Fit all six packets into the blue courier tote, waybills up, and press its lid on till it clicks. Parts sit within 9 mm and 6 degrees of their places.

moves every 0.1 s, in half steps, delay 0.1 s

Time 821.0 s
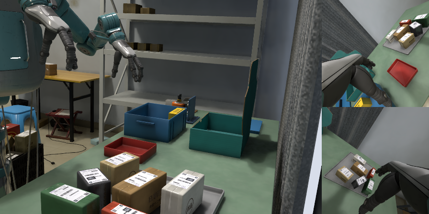C513 R440520445500600500582500443096t515488623i521606624m504606625e368485408 L471540542500600500418500557096t515512623i521394624m504394625e419514618

hold
B501504504
B503513513
B505526526
B506539539
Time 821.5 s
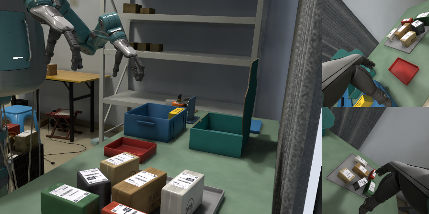C513 R444520449500600500584500445096t515488623i521606624m504606625e371485410 L472540547500600501417500555096t515512623i521394624m504394625e419514620

B508549549
B509556556
B509560560
B509561561
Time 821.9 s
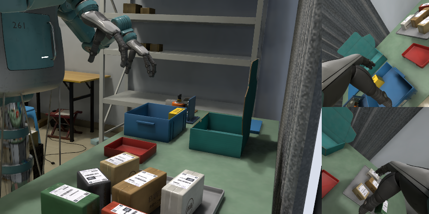C513 R469520481500600500591500459096t515488623i521606624m504606625e400485429 L482540583500600500409500542096t515512623i521394624m504394625e418514644

B509559559
B508554554
B507546546
B506536536
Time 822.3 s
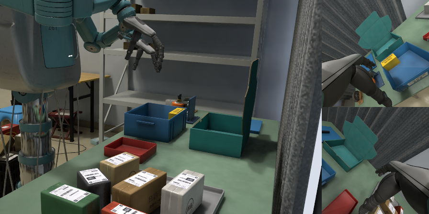C513 R491520522500600500597500475096t515488623i521606624m504606625e433485459 L486541625500600500403500525096t515512623i521394624m504394625e412514674

B504524524
B502510511
hold
hold
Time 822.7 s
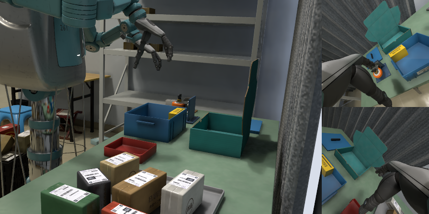C513 R496520538500600500598500481096t515488623i521606624m504606625e445485475 L485541639500600500402500519096t515512623i521394624m504394625e407514687

hold
hold
hold
hold
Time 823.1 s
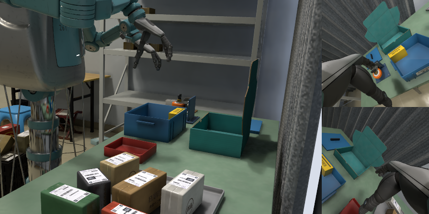C513 R496520537500600500598500481096t515488623i521606624m504606625e445485474 L485540638500600500402500519096t515512623i521394624m504394625e407514686

hold
hold
hold
R500502500 L500502500
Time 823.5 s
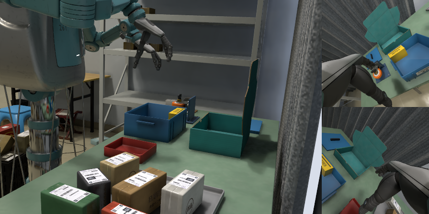C513 R496520537500600500598500481096t515488623i521606624m504606625e445485474 L485540638500600500402500519096t515512623i521394624m504394625e407514687

R500512500e500532506 L500512500e500512500
R500528500e499564511 L500526500e500526500
R500542500e498584513 L500542500e501540499
R503552500e498586513 L501552499e497548497
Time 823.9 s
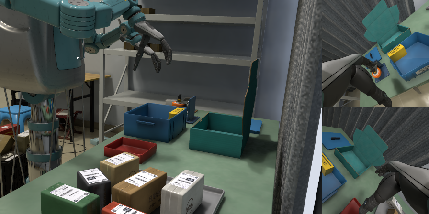C513 R496524537500600500598500481096t515488623i521606624m504606625e445492475 L485544638500600500402500519096t515512623i521394624m504394625e407517687

R500556500e498584513 L500554500e496550496
R500552500e499576511 L500550500e497546497
R500544500e501568510 L500544500e500544497
R500540500e504564510 L500542500e501542499
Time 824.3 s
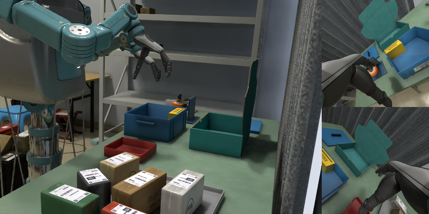C513 R496535536500600500598500481096t515488623i521606624m504606625e444509477 L485555638500600500402500519096t515512623i521394624m504394625e406527686

R500542500e504566510 L500544500e501544499
R500544500e504568510 L500544500e501546499
R500546500e504570513 L500544500e500548497
R500544500e503572516 L500544500e500546497
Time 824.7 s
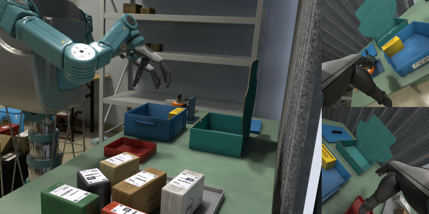C513 R496544536500600500598500481096t515488623i521606624m504606625e445524479 L485565638500600500402500519096t515512623i521394624m504394625e406536686

R500536500e505570520 L500536500e501544499
R500522500e505558520 L499522501e504534499
R499508501e501536518 Le503518500
L500500500
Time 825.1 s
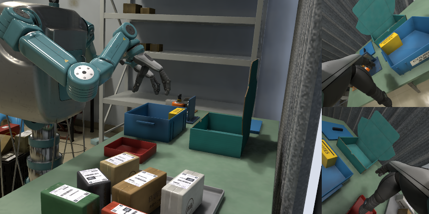C513 R496551536500600500598500481096t515488623i521606624m504606625e446538483 L485571638500600500402500519096t515512623i521394624m504394625e406545685

hold
hold
R501502499
Rt500501500i500499500m500499500
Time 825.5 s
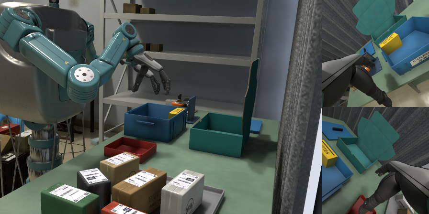C513 R496550537500600500598500481096t515488623i521606624m504606625e446539484 L485571638500600500402500519096t515512623i521394624m504394625e407545685

R499502490t500506501i500494501m500493500 L502496509
R498504474500502500500t500511501i500489501m500488500 L509490522
R500508443500506500500t500515501i500486501m500488500 L516480542
R500512414500510500500i500489500m500489500 L524472562
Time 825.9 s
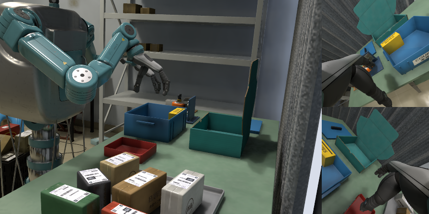C513 R496551533500600500598500480085t515496624i521596626m504597625e445540482 L486569641500600500402500520096t515512623i521394624m504394625e407545686

R501514391500510500500t500507501i500496500m500498500 L523472561
R499516380500512500500t500501500i500501500m500499500 L516478545
R499516374500512500500t500503500i500498500m500499500 L509488524
R500516373500512500500t500515499i500490500m500494500 L504496510
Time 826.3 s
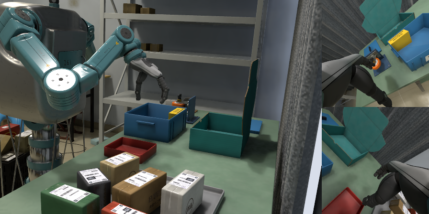C513 R496554510500600500596500472071t515505625i521590626m504592625e435541468 L490564652500600500402500520096t515512623i521394624m504394625e407542688

R500516373500512500500t501527497i500482499m500490499e433484429
R500516373499514501500t500496500i500502500m500499500
R499516374499514501500
R499518374500512500500
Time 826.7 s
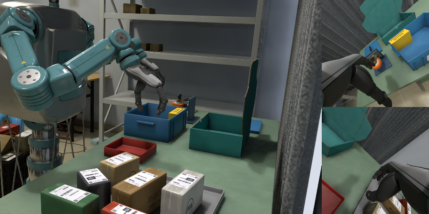C513 R496557483499600500593501463052t516517625i521582626m504586625e421539453 L491564653500600500402500520096t515512623i521394624m504394625e407541688

R500516373499512499500
R500516373499512499500
R500516375500514500500
R499516374500514500500
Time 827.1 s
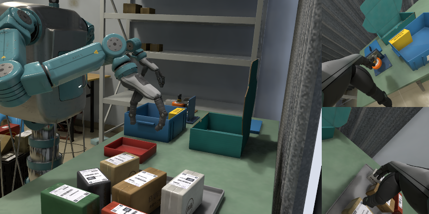C513 R496561456500600500589500455068t515505625i521588626m504588625e409535444 L491564653500600500402500519096t515512623i521394624m504394625e407541688

R499518374499512499500
R500520375499512499500
R501536397499510499500e489490491
R499554428500508500500
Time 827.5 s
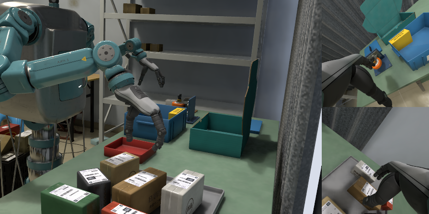C513 R496565430500600500585500447068t515505625i521588626m504588625e404531440 L491564653500600500402500519096t515512623i521394624m504394625e407541688

R499560460
R501548486
R501530499
hold
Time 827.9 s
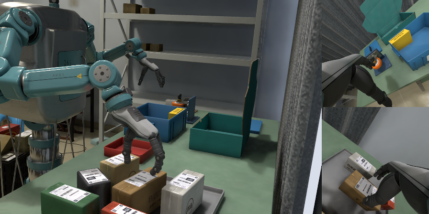C513 R496575423500600501584501445068t515505625i521588626m504588625e403533441 L491564653500600500402500519096t515512623i521394624m504394625e407541688

hold
hold
R499510499
R499520499497500500500
R500530500
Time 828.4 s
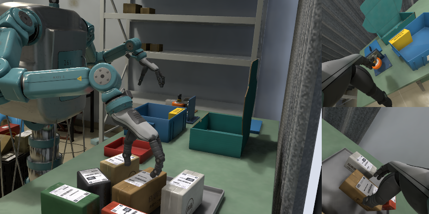C513 R496577423500600500584500445068t515505625i521588626m504588625e403534441 L491564653500600500402500519096t515512623i521394624m504394625e407541688

R500534500t500501500i500498500m500497500
R500532500i500499500m500499500
R500526500t500506500i500497500m500498500
R500514500t500503500i500498500
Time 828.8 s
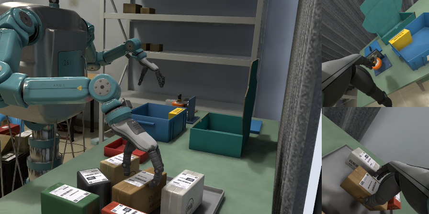C513 R496583423500600499584500445066t515506625i521587626m504587625e402536442 L491564653500600500402500519096t515512623i521394624m504394625e407541688

Rt500503500i500497500m500498500
Rt500499500i500499500m500499500
Rt500503500i500498500m500498500
Rt500500499m500498500
Rt500506500i500496500m500495500
Rt500504500i500496500m500495500
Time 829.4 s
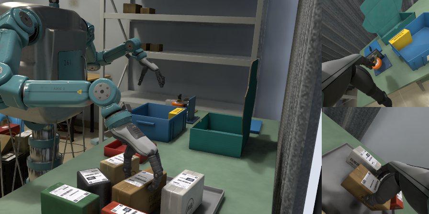C513 R496585423500600499584500445059t515510625i521584626m504584625e402537443 L491564653500600500402500519096t515512623i521394624m504394625e407541688

Rt500505500i500501500m500499500
Rt500502500i500499500m500499500
Rt500507499i500495499m500497499
Rt500511499i500491499m500495499
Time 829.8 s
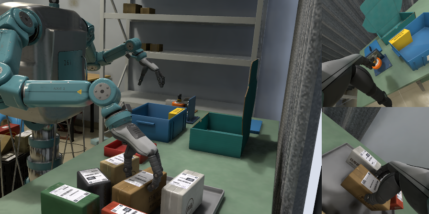C513 R496585423500600499584500445055t515513625i521584626m504583626e402537443 L491564653500600500402500519096t515512623i521394624m504394625e407541688

Rt500512499i500491499m500495499
Rt501513498i500491499m500494499
Ri500491499m500494499
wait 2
R500482500
R500462500
R500426500
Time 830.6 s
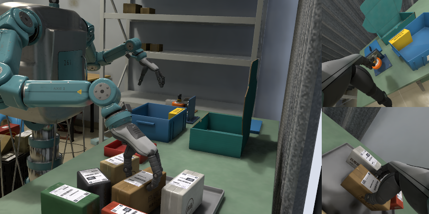C513 R496584423500600499584500445052t515514624i521581625m504581625e402536442 L491564653500600500402500519096t515512623i521394624m504394625e407541688

R500398506
R503382527499494499500
R503386551499486499500
R503416587499476499500
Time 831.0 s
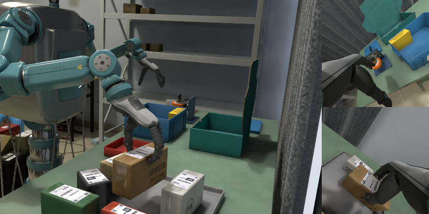C513 R496565425500600499584499446052t515514624i521581625m504581625e403530440 L491564653500600500402500519096t515512623i521394624m504394625e407541688

R502450612499468496500
R504480629499462496500e507506505
R504494632499462496500e515512511
R505500633499462496500e523518517
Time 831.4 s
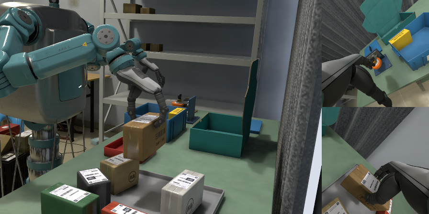C513 R497553446503600497594496466052t516514624i521581625m504581625e404529439 L491564653500600500402500519096t515512623i521394624m504394625e407541688

R503502635499462496500
R504500632499462496500
R504500632500462497500
R505500633502462496500
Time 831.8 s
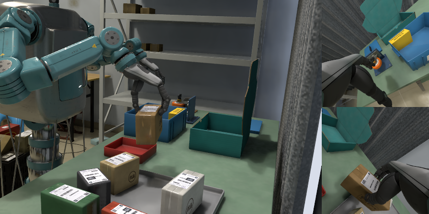C513 R497554474507600497599493492052t516514624i521581625m504581625e410534444 L491564653500600500402500519096t515512623i521394624m504394625e407541688

R504500632500462494500
R504498632500462494500
R504500632502462496500
R504500632502462496500
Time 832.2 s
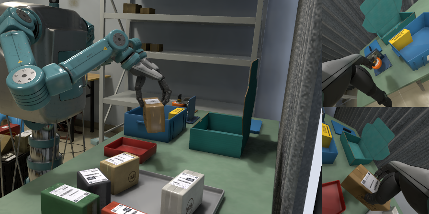C513 R498554502511599499597489520052t516514624i521581625m504581625e421539452 L491564653500600500402500519096t515512623i521394624m504394625e407541688

R504500632503462494500
R505500631503464494500
R504500629503464494500
R504500629503462494500
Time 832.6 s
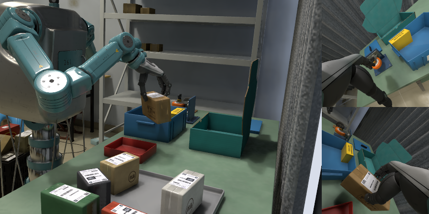C513 R499554530514599504588486545052t516514624i521581625m504581625e432542465 L491564653500600500402500519096t515512623i521394624m504394625e407541688

R504500632503462494500
R504498632503462494500
R504498632504462496500
R504500629504462496500
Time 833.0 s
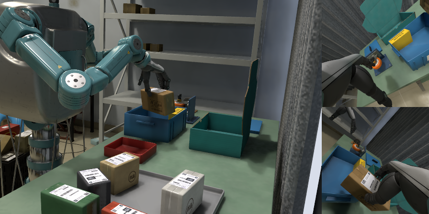C513 R500555558516598509572482567052t516514624i521581625m504581625e442543481 L491564653500600500402500519096t515512623i521394624m504394625e407541688

R504500629504464496500
R505500631504464496500e534474585
R505498628506464497500e537454577
R505500609506468497500e535442563
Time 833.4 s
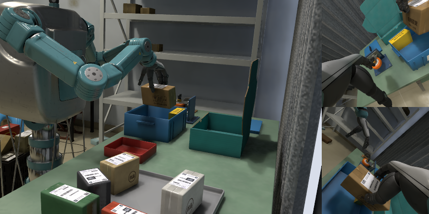C513 R501555585514598516551479583052t516514624i521581625m504581625e450539499 L491564653500600500402500519096t515512623i521394624m504394625e407541688

R504500588506474497500e527444551
R503504554503484497500e515462532
R503508524e506482513
R503506506503498500500e501494501
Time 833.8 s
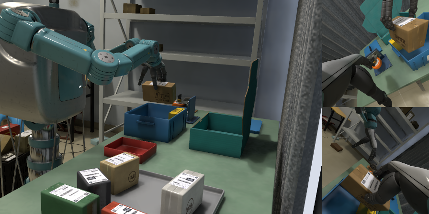C513 R502556605512597520534477591052t516514624i521581625m504581625e455528510 L491564653500600500402500519096t515512623i521394624m504394625e407541688

hold
hold
hold
hold
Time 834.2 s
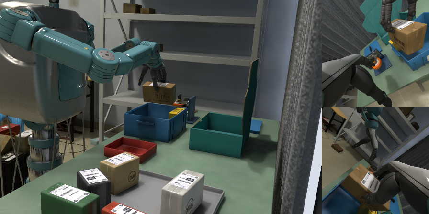C513 R502557605512597521533476591052t516514624i521581625m504581625e456528511 L491564653500600500402500519096t515512623i521394624m504394625e407541688

hold
hold
R500498497
hold
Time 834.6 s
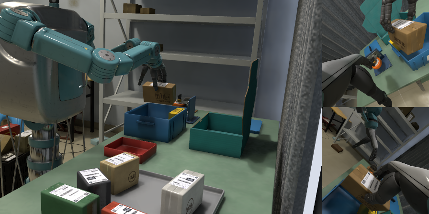C513 R502557605512597522533476591052t516514624i521581625m504581625e456528511 L491564653500600500402500519096t515512623i521394624m504394625e407541688

hold
hold
R500508503500500497500
R500516503499500496500e500498497
R500518500e503494494
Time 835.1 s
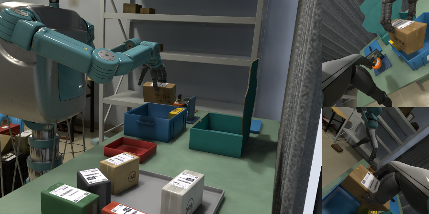C513 R502557605513597522533475591052t516514624i521581625m504581625e455528510 L491564653500600500402500519096t515512623i521394624m504394625e407541688

R501514499e505492493
R496510501e503494494
R493504504e503492494
R493508504e502492496
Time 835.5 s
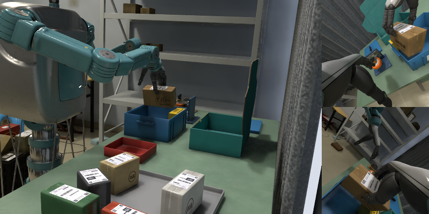C513 R502561605514597521532476591052t516514624i521581625m504581625e456527509 L491564653500600500402500519096t515512623i521394624m504394625e407541688

R497516500e502494496
R503522497501500504500e503494497
R507526496503500506500e504494502
R507516499e503494500
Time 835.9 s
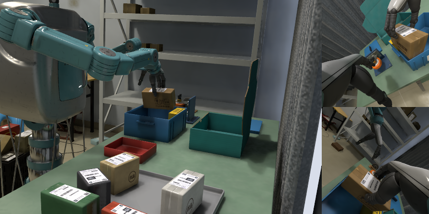C513 R502564606513597521533476591052t515514624i521581625m504581625e456526509 L491564653500600500402500519096t515512623i521394624m504394625e407541688

R503506500501500501500
hold
hold
hold
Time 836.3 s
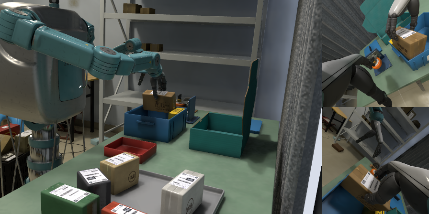C513 R502567605511597522533475591052t516514624i521581625m504581625e457525509 L491564653500600500402500519096t515512623i521394624m504394625e407541688

R499512499e500496500
R500530500e501496501
R500546500e497508506
R501556501e492524510
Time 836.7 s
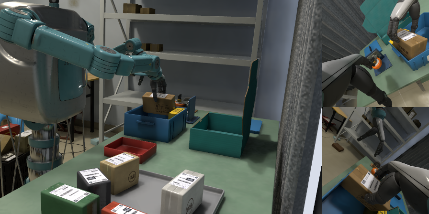C513 R502571605511597522533475591052t516514624i521581625m504581625e457525509 L491564653500600500402500519096t515512623i521394624m504394625e407541688

R501554501e488528511
R500548500e490524509
R500534500
R500526500t500510499i499494500m500496499
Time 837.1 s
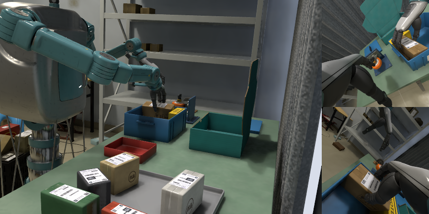C513 R503582606511597522533475591052t516514624i521581625m504581625e455530511 L491564653500600500402500519096t515512623i521394624m504394625e407541688

Rt500503500i500498500m500499500
R499502501t500499500i500501500m500501500
Rt500499500i500501500m500501500
R500502500t500498500i500502500m500502500
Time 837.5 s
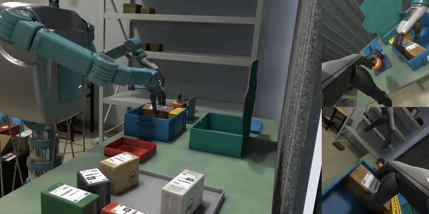C513 R503584606511597522533475591055t515512624i521582625m504582625e454531512 L491564653500600500402500519096t515512623i521394624m504394625e407541688

Rt500498500i500502500m500502500
Rt500498500i500502500m500502500
hold
hold
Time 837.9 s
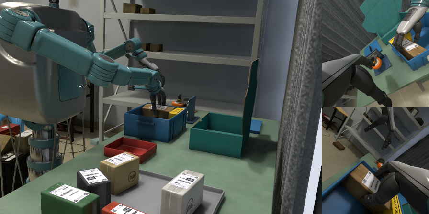C513 R503584606511597522533475591059t515510624i521585625m504585625e454531512 L491564653500600500402500519096t515512623i521394624m504394625e407541688

hold
R499486496
R497468494500502500500
R496446493
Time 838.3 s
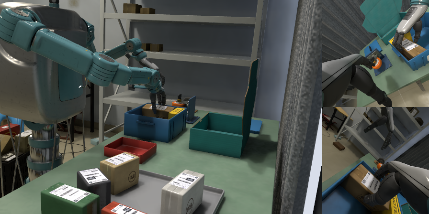C513 R502582605511597522533475591060t515510624i521585625m504585625e454531512 L491564653500600500402500519096t515512623i521394624m504394625e407541688

R495430486500504500500t500497500i500502500m500502500
R489426456499520501500t500495500i500503500m500503500
R481434420497536503500
R474458388497550503500
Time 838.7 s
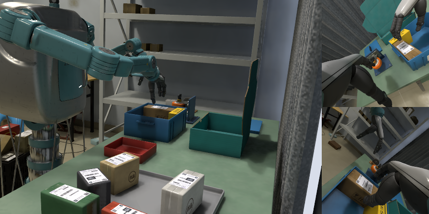C513 R501569599513597520542476587065t515507624i521587625m504587625e457525504 L491564653500600500402500519096t515512623i521394624m504394625e407541688

R472484374497560503500
R470500368497564506500
R470502368497562506500
R470502365497562506500e456516421
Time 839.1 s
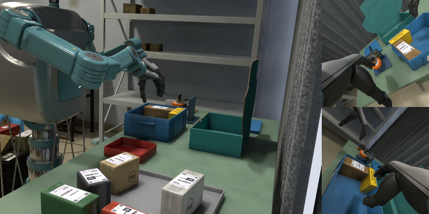C513 R495565572518598512575479563067t515505624i521588625m504588625e451528482 L491564653500600500402500519096t515512623i521394624m504394625e407541688

R470502365497562506500e457510429
R471502367497562506500e455508436
R471504367498564507500e453506440
R471504364498564507500e452502444
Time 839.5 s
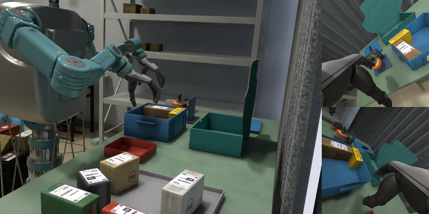C513 R489564544519598503595481525067t515505624i521588625m504588625e442531467 L491564653500600500402500519096t515512623i521394624m504394625e407541688

R471504364498562507500e450500445
R470504365498562507500e447496448
R470504365500562508500e446492449
R471504364501562507500e443486452
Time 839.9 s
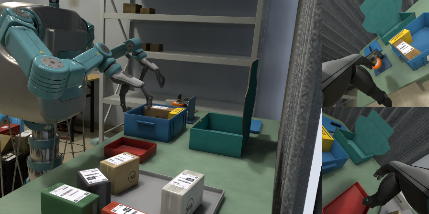C513 R483564516515599496597485480067t515505624i521588625m504588625e431531454 L491564653500600500402500519096t515512623i521394624m504394625e407541688

R471506364501564507500e441486453
R471504364501564507500e440478455
R470504365501562507500
R471502364503562506500
